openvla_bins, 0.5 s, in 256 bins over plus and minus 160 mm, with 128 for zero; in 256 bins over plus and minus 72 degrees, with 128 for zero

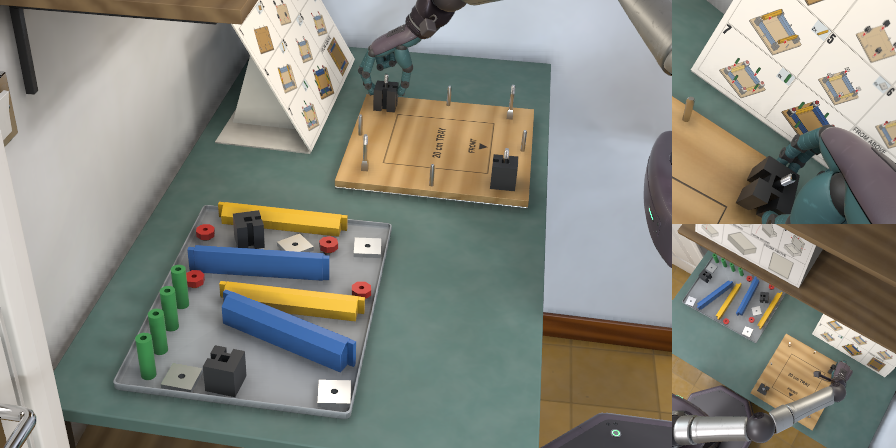R 101 -274 1975, -1 84 55, -98 -12 17, 42, tips 14 17 124, 24 74 126, 6 74 125, -10 42 56, -22 41 51. Base. Camera 1755, 0 -82 -57

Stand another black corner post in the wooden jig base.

128 128 128 128 128 128 152 129 124 128 128 133 128 128 133 128 128 127 134 128 127 132 128 128 128
